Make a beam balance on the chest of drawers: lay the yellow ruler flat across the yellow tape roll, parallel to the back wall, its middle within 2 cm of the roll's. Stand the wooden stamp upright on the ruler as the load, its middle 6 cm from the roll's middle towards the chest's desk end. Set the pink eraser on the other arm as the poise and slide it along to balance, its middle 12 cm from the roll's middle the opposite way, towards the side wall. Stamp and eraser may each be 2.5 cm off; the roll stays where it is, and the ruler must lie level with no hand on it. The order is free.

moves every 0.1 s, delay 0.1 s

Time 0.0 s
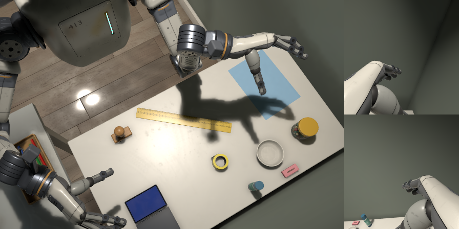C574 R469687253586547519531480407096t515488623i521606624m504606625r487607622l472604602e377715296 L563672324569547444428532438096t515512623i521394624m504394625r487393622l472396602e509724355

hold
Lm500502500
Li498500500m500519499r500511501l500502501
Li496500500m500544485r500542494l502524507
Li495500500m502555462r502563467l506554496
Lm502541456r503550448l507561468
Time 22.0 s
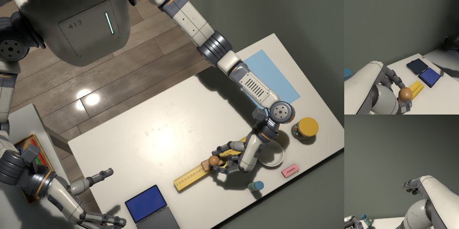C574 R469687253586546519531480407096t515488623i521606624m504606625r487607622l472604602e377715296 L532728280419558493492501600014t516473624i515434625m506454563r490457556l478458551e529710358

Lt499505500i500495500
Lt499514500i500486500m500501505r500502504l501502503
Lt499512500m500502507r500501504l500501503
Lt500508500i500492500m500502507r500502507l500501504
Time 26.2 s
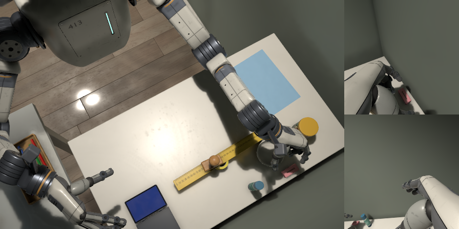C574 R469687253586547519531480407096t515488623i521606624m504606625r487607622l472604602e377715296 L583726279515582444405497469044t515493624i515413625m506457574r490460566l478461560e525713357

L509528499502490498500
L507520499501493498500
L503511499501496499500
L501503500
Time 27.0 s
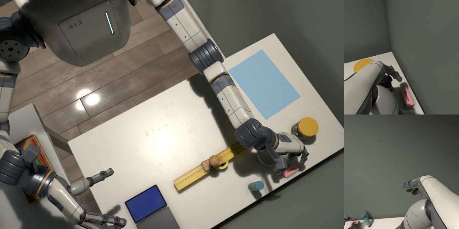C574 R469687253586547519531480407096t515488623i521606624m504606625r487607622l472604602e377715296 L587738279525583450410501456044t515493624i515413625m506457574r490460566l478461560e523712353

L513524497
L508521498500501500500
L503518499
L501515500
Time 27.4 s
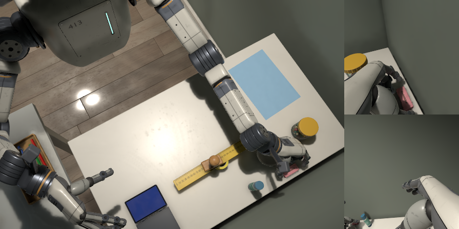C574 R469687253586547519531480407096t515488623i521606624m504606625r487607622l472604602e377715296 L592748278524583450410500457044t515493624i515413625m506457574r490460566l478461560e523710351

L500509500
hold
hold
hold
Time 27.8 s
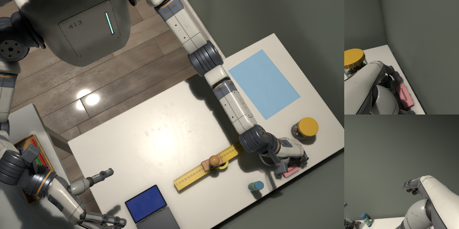C574 R469687253586547519531480407096t515488623i521606624m504606625r487607622l472604602e377715296 L592751278524583450410500457044t515493624i515413625m506457574r490460566l479461560e523710350

Lt500495500i499504500
Lt500494500i499505500
Lt500494500i500505500
Lt500496500i500505500
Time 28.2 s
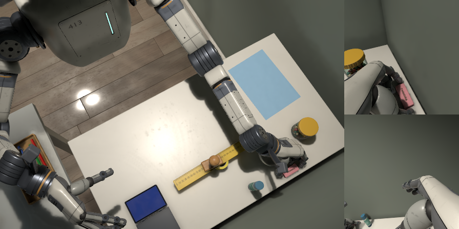C574 R469687253586547519531480407096t515488623i521606624m504606625r487607622l472604602e377715296 L592751278524583450410500457037t515489624i515417625m506457574r490460566l479461560e523710350

Lt500497500i500505500
Lt500497500i500505500
Lt500497500i500501500
Li501503500
Lt501493499i501508499m500500498r500500498l500500498
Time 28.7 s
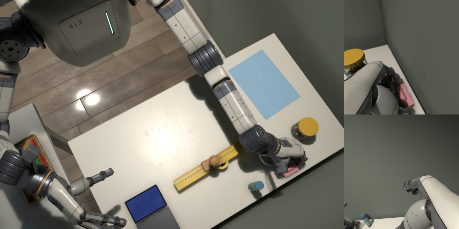C574 R469687253586547519531480407096t515488623i521606624m504606625r487607622l472604602e377715296 L592751278524583450410500457032t515486624i515421625m506457574r490460566l479461560e523710350

Lt501489499i501512499m500500497r500500497l501500497
L500500500m500500497
L499490500t501488498i501512498m500500497r500500497l501499497
L498477501t501487498i501512498m500500497r500500497
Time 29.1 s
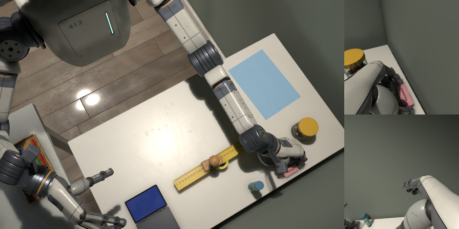C574 R469687253586547519531480407096t515488623i521606624m504606625r487607622l472604602e377715296 L592751278524583450410500457030t515485624i515423626m506457571r490460563l479461557e523710350

L491466505m500500497l500500498
L480462510m500500497r500500497l500500498
L468472516
L458485520500499501500t501488499m500500497r500499497l500499498e494522521
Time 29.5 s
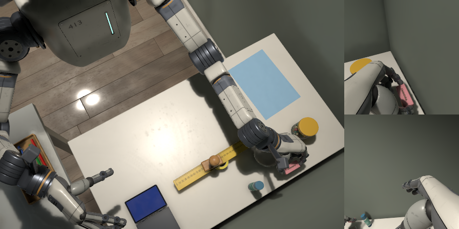C574 R469687253586547519531480407096t515488623i521606624m504606625r487607622l472604602e377715296 L587738280524583450410500457029t515484624i515424625m506457567r490460560l479460554e523713354

L452496522
L451500523500499500500
L455503522m500499498r500499499l500499499
L459506520500499501500
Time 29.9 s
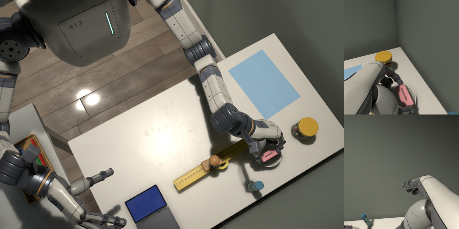C574 R469687253586546519531480407096t515488623i521606624m504606625r487607622l472604602e377715296 L569734288525583450410501456029t515484624i515424625m506457565r490459557l479459552e519722362

L469509514
L480510509m500499499r500499499l500499499
L489508505
L496503501500500500500
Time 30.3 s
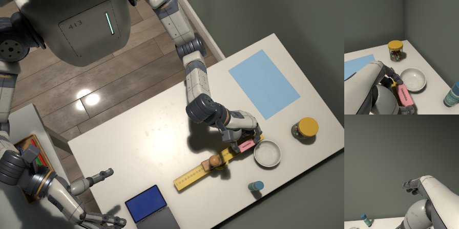C574 R469687253586546519531480407096t515488623i521606624m504606625r487607622l472604602e377715296 L555737294525583450411500455030t515484624i515424625m506455563r490458557l478458551e513728368

L499501500
hold
L500501500
L502506502500499500500
L505512504500498500500e502501507
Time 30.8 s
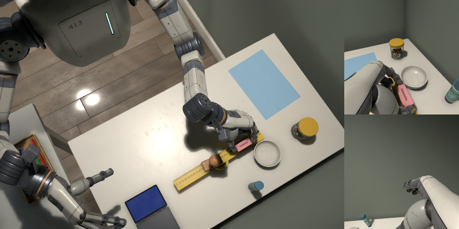C574 R469687253586547519531480407096t515488623i521606624m504606625r487607622l472604602e377715296 L554738295525583450411500455030t515484624i515424625m506455562r490458556l478458551e512729368

L508512506500498500500
L510508506
L511504507
L512502507
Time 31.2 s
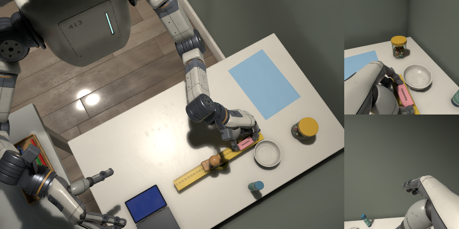C574 R469687253586547519531480407096t515488623i521606624m504606625r487607622l472604602e377715296 L557742297526583451412500453030t515484624i515424625m506455562r490458556l478458551e513729372

L513500508
L512500507t500490499i501510499r499499500
L507500504t500496500i500504500r500499500
L503500502t500501500i500499500r500501500
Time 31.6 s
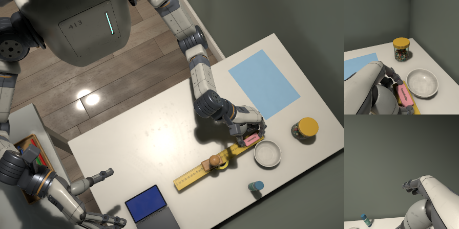C574 R469687253586547519531480407096t515488623i521606624m504606625r487607622l472604602e377715296 L562743300526583451412500453030t515484624i515424625m506455562r490458556l478458551e515729375

Lt500503500i500497500r500501500
Lt500504500i500496500
Lt500509500i500490500m500501504r500500503l501502502
Lt500507500i500492500m500502507r500501504l500501502
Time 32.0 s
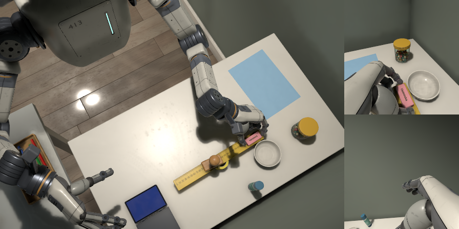C574 R469687253586547519531480407096t515488623i521606624m504606625r487607622l472604602e377715296 L563743301526583451412500453035t515488625i515420626m506455562r490458556l478458551e515729375

Lt500504500m500501508r500503505l500501504
Lm500500507r500501506l500501503
Ll501502505
Lm500500503r500499503l501501504
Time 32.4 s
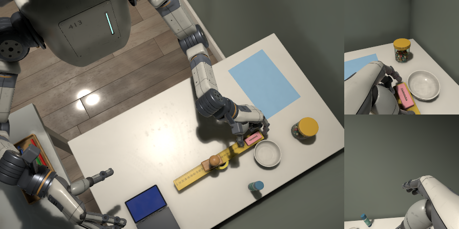C574 R469687253586547519531480407096t515488623i521606624m504606625r487607622l472604602e377715296 L563743301526583451412500453045t515494625i515413626m506456571r490461562l478459555e515729375

Lr500500502l501501503
Ll500500502
L500499500
L500489500
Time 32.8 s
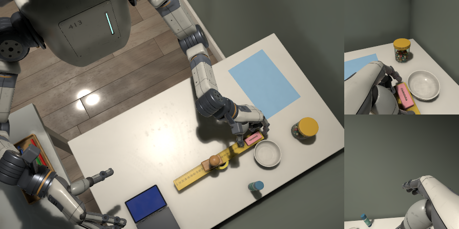C574 R469687253586547519531480407096t515488623i521606624m504606625r487607622l472604602e377715296 L563743301526583451412500453045t515494625i515413626m506456574r490460566l479461559e515729375

L499476500500501500500
L497466499499506501500
L496461498498512501500t500498500i500503500e515490498
L495467497497516502500t500497500i500504500
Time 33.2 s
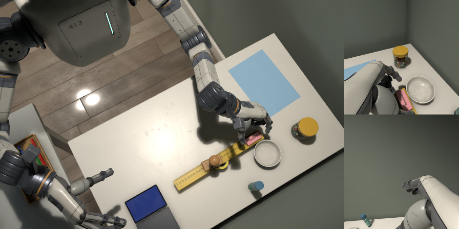C574 R469687253586547519531480407096t515488623i521606624m504606625r487607622l472604602e377715296 L562731300523582448409499458045t515494625i515413626m506456574r490460566l478461560e517728373

L495477496497518502500t500497500i500504500
L494485496497518502500t500497500i500504500
L494489496497518502500t500497500i500504500
L494492496497519502500t500497500
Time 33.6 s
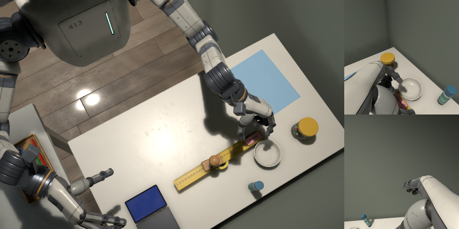C574 R469687253586546519531480407096t515488623i521606624m504606625r487607622l472604602e377715296 L559722298506580440401495484039t515491625i515418626m506456574r490460566l478461560e522725376

L494495496497519502500t500497500
L494496495497518502500t501497500i501504500
L494497495497518502500t500499500i501500500
L495498495497518502500t500499500i500499500
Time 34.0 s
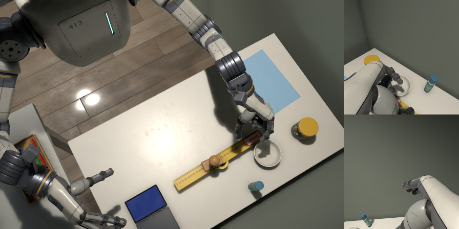C574 R469687253586547519531480407096t515488623i521606624m504606625r487607622l472604602e377715296 L555719296486577438401492512033t515487625i515422626m506456574r490460566l478461560e524724380

L494499495496519502500
L494499495496519502500
L494500495497519502500
L494500495497518502500
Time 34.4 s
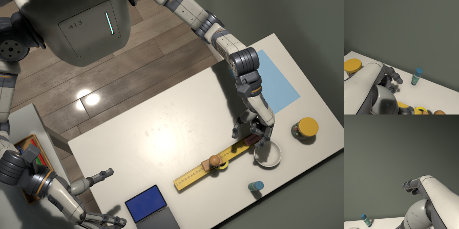C574 R469687253586547519531480407096t515488623i521606624m504606625r487607622l472604602e377715296 L552718294467573440409491539034t515487625i515420626m506456574r490460566l478461560e526723384

L494500495497518503500
L494500494497518503500
L494501494497519502500
L494502494497519502500
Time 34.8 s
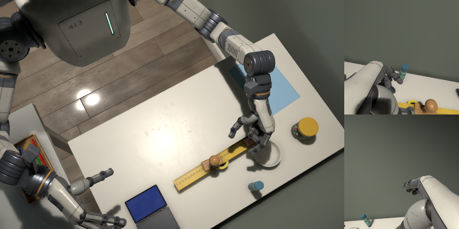C574 R469687253586547519531480407096t515488623i521606624m504606625r487607622l472604602e377715296 L549718292449568448423490563034t515487625i515420626m506456574r490460566l478461560e528721384

L494501494496518502500
L494500494496518502500
L494500494497518502500
L494501494497518502500
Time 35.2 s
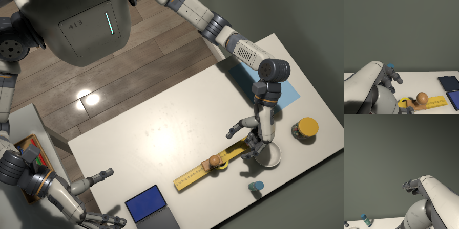C574 R469687253586547519531480407096t515488623i521606624m504606625r487607622l472604602e377715296 L546718289434564460444493582034t515487625i515420626m506456574r490460566l478461560e531718379

L493501494497519502500
L493501494497519502500
L494500494497518502500
L494500494497517502500
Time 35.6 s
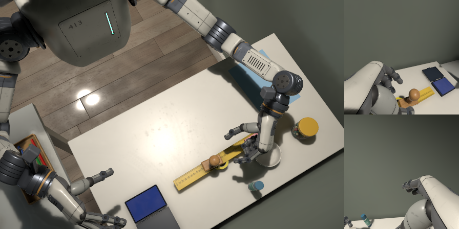C574 R469687253586547519531480407096t515488623i521606624m504606625r487607622l472604602e377715296 L542718287424560477469496595034t515487625i515420626m506456574r490460566l478461560e533713371

L495501494497516501500
L496501495498512501500
L497500497499508501500
L498500498499505500500
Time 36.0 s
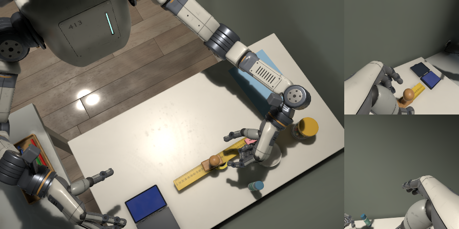C574 R469687253586547519531480407096t515488623i521606624m504606625r487607622l472604602e377715296 L540718285419558491489500599034t515487625i515420626m506456574r490460566l478461560e534707362

hold
hold
hold
L497508493
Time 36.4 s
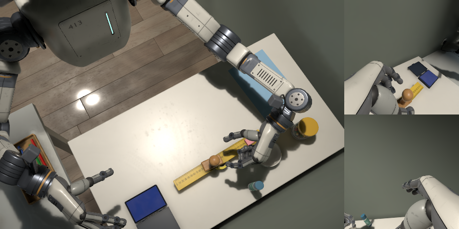C574 R469687253586547519531480407096t515488623i521606624m504606625r487607622l472604602e377715296 L539718285419558494492500600034t515487625i515420626m506456574r490460566l478461560e534705360

L493516487
L489520488
L487520492
L487517497
